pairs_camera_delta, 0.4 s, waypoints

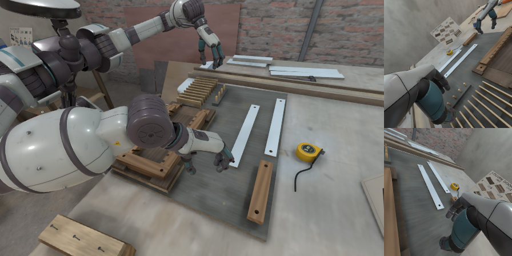R 40 114 522, 7 75 66, 97 -21 13, 56, tips 21 20 153, 29 96 155, 5 96 155. L 90 -327 892, 8 75 66, -70 -43 58, 54, tips 21 -21 153, 29 -95 155, 6 -95 154. Base. Camera 525, -8 -76 -65

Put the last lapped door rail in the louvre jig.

R: position x=+106 y=+17 z=-20 rotation rx=+1.2 ry=+19.6 rz=+16.5 grip=+1 thumb thumb_x=+0 thumb_y=+0 thumb_z=+0 index index_x=+0 index_y=+0 index_z=+0 middle middle_x=+0 middle_y=+0 middle_z=+0 | L: position x=+0 y=+0 z=+1 rotation rx=+0.0 ry=+0.0 rz=+0.0 thumb thumb_x=+0 thumb_y=+1 thumb_z=+0 index index_x=+0 index_y=+0 index_z=+0 middle middle_x=+0 middle_y=+0 middle_z=+0 | base forward=+0 left=+0 turn_left=+0.0
